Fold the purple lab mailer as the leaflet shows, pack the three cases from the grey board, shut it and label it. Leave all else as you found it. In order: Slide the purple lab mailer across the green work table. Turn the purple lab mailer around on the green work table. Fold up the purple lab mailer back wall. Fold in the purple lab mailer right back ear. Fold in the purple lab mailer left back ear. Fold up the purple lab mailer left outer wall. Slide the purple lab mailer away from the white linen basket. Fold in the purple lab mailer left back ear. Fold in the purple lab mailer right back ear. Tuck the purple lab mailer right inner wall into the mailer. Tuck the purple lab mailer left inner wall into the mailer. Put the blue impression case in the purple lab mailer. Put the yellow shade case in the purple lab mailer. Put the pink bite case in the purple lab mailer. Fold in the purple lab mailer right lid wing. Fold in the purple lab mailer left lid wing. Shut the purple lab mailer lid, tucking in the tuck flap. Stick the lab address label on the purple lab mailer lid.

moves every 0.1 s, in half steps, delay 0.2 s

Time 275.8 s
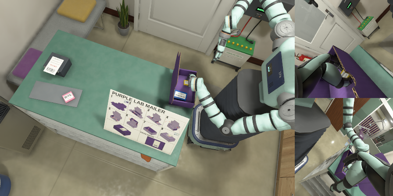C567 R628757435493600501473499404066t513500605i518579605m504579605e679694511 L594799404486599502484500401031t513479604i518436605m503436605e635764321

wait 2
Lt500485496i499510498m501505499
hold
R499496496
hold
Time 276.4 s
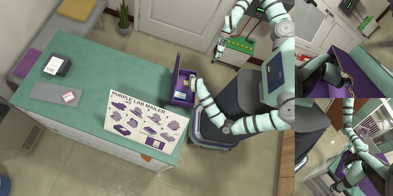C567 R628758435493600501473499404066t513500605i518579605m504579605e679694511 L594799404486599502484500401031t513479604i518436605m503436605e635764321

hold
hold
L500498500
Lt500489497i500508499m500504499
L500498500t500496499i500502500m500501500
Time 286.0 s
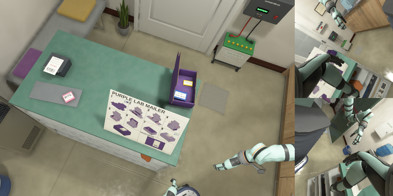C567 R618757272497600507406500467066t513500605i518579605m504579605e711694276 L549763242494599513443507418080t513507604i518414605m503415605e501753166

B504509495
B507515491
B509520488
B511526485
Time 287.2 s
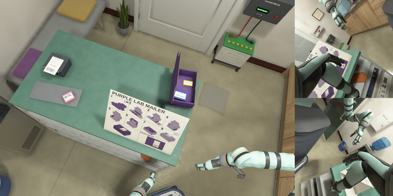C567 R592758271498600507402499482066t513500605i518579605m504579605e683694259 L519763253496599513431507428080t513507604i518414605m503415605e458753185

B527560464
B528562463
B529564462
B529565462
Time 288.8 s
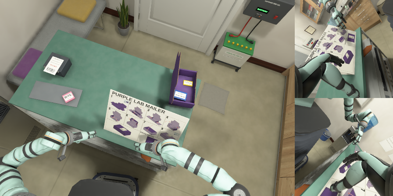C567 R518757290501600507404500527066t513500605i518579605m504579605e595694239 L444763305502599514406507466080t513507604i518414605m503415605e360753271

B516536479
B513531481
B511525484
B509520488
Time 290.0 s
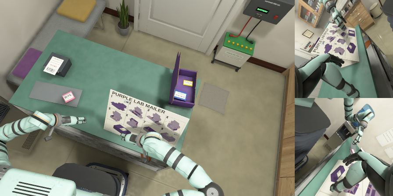C567 R504757298502600507407499536066t513500605i518579605m504579605e576694241 L432763320503599514403507475080t513507604i518414605m503415605e345753294

hold
hold
hold
hold
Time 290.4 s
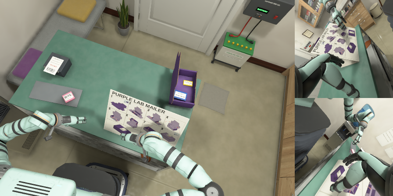C567 R504758298502600507407499536066t513500605i518579605m504579605e576694241 L432763320504599513403507475080t513507604i518414605m503415605e345753294

hold
hold
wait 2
L482510532501494503500m500499500
L465522566503486503500t500501500i500499500m500498500
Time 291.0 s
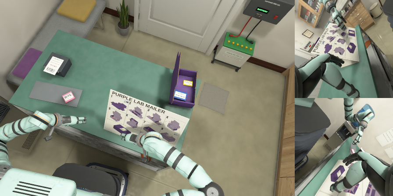C567 R504758298502600507407499536066t513500605i518579605m504579605e576694241 L432763320503599513403507475080t513507604i518414605m503415605e345753294

L460526577505484504500
L457528578506486506500e498508489
L459526579506486506500e503510492
L460526577504484506500t500501500i500499500m500499500e505508498
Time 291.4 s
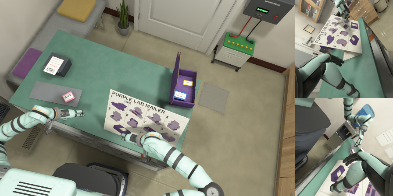C567 R504757298502600507407499536066t513500605i518579605m504579605e576694241 L423769337499599516406504465081t512508604i518413605m503413605e343754291

L460526575504484506500
L460526577507484505500
L460526577507484505500m500499500
L460526575506484506500t500501500
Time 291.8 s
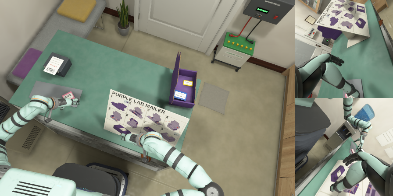C567 R504758298502600507407499536066t513500605i518579605m504579605e576694241 L415774352493598517410502456081t512509604i518413605m503413605e344755292

L465522568506486506500
L471518556505488504500
L485508531
hold
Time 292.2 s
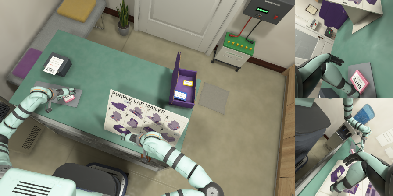C567 R504758298502600507407499536066t513500605i518579605m504579605e576694241 L407780368488597519416500446081t512510603i518413605m503412605e347755295

L499498497
hold
L499502497
L500526500
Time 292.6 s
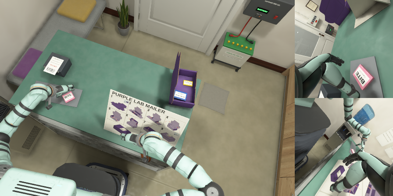C567 R504757298502600507407499536066t513500605i518579605m504579605e576694241 L405781370487597520417500445081t512510603i518413605m503412605e347755295

L499550502e516526486
L497558501502500501500e517528483
L497556501t500498500i500501500m500501500e514524484
L498540499t500494502i500503501m500502501
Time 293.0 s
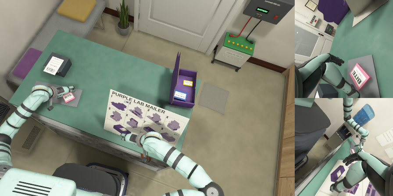C567 R504758298502600507407499536066t513500605i518579605m504579605e576694241 L405789371487597520417500445081t512510603i518413605m503412605e350760292

L499526497t500497501i500501500m500503500
L499512497t500496501i500502500m500505500
L499502497t500496500i500501499
Li500500499m500505500
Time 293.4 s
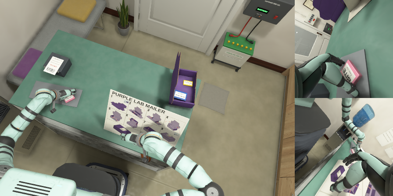C567 R504757298502600507407499536066t513500605i518579605m504579605e576694241 L405798371487597520417500445078t513506605i518417606m503414605e351762290

Lt500497500i500498499m500505500
Lt500497500i500497499m500505500
Lt500496500i500493498m500505500
Lm500505500
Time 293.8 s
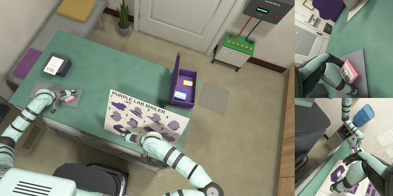C567 R504758298502600507407499536066t513500605i518579605m504579605e576694241 L405798371487597521417500445068t513501605i517420607m503421605e351762290

Lt500497500m500505500
Lt500497500m500505500
Lt500497500m500505500
Lt500499500m500501500
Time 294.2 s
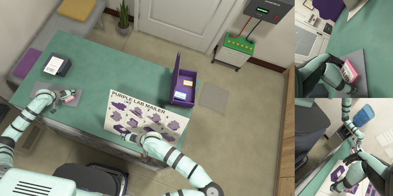C567 R504758298502600507407499536066t513500605i518579605m504579605e576694241 L405798371487597521417500445064t513498605i517416606m503426605e351762290

Lt500495500i500501500m500501500
Lt500489500i500505501m500503499
Lt500483500i500509502m500506499
Lt500486499i500505501m500507499
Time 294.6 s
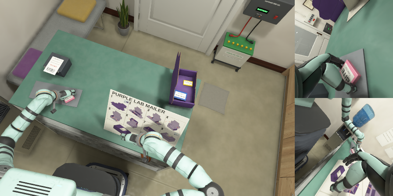C567 R504758298502600507407499536066t513500605i518579605m504579605e576694241 L405798371487597521417500445060t513495605i517419607m503426605e351762290

Lt500486499i500503500m500510499
hold
Li500503500m500511499
hold
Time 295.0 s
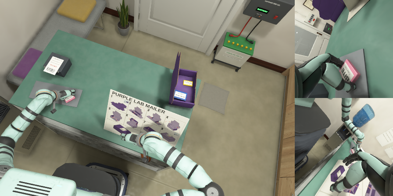C567 R504758298502600507407499536066t513500605i518579605m504579605e576694241 L405798371487597521417500445057t513493605i517422607m503426605e351762290

L499486497
L499466497
L503446492500502500500
L507438479499508502500
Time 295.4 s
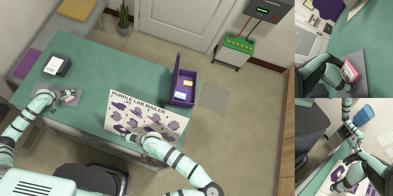C567 R504758298502600507407499536066t513500605i518579605m504579605e576694241 L405795371487597521417500445057t513494605i517424608m503427605e350761291

L514434460498516499500t499484499i501500500m501508499
L524434440499524497500
L529440425498530499500e477482498
L532450416496534499500e480484497
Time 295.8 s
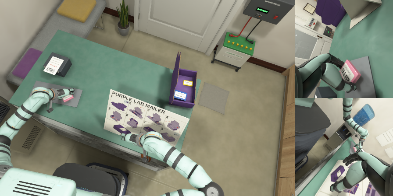C567 R504758298502600507407499536066t513500605i518579605m504579605e576694241 L408783365489597522412500452057t513494605i517424608m503427605e345756292

L536456411496536499500e482484498
L536458411496536499500e485482501
L534458410496536499500e487482506
L534458410496536499500
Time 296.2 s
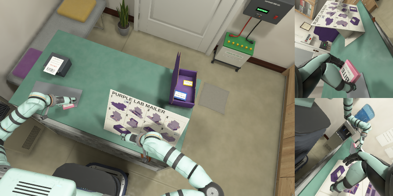C567 R504757298502600507407499536066t513500605i518579605m504579605e576694241 L416772347495597523403500476057t512494605i518423608m504427605e341752291

L536458411497538497500
L536456411495538496500
L527466431496528499500
L512484466498514499500
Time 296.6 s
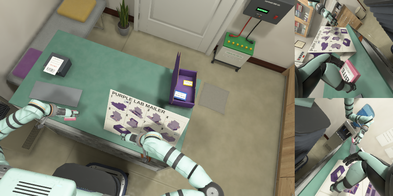C567 R504757298502600507407499536066t513500605i518579605m504579605e576694241 L425762325503597522400501507057t512494605i518423608m504426605e339748294

hold
hold
L499498497498500499500
B500499501
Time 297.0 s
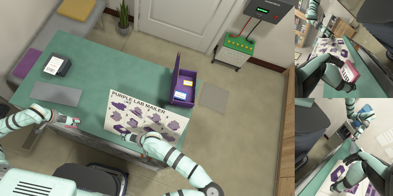C567 R504758298502600507407499536066t513500605i518579605m504579605e576694241 L427760321504598521401502513057t512494605i518423608m504426605e340746296

B498495503
B495489506
Lt501485499i499500500m500510499 B493484509
B492478512
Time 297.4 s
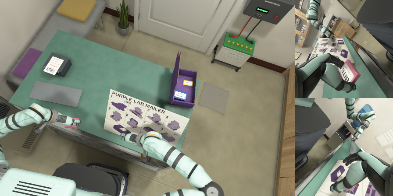C567 R504757298502600506406500535066t513500605i518579605m504579605e578694240 L427761320505598520401502512057t512494605i518423608m504426605e341746293

B490473516
B488468519
B486463521
B484458524
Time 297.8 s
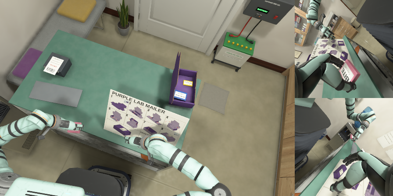C567 R511757294502600507405499531066t513500605i518579605m504579605e588694240 L433760313504598521400502508057t513493605i517422607m503426606e349746281

B482454526
B481450528
B480446530
B479443533
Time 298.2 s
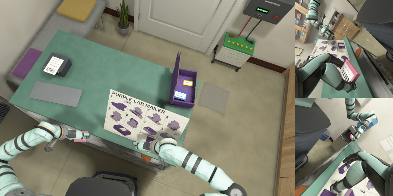C567 R524757287501600507403500523066t513500605i518579605m504579605e604694239 L445760298502598521400502499057t513493605i517422607m503426606e363746261

B478440535
Lt499486499 B477438535
B477436536
B477434537
